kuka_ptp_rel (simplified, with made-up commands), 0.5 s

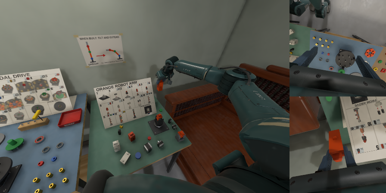R joints 87 49 -89 65 -101 59 -161, 668 -383 252, 50 0 -86, 0 100 0, 32. L joints 31 117 -17 127 118 -89 26, 274 393 378, 0 0 -100, 0 100 0, 110. Torso joints 382. Base. Head -22 38. Camera 109 -32 622, 73 -29 -62, -37 -93 0

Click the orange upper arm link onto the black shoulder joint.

R: PTP_REL {A1 -0.48, A2 10.93, A3 -1.90, A4 26.34, A5 -8.81, A6 1.86, A7 17.89}
R: GRIP(0.0)
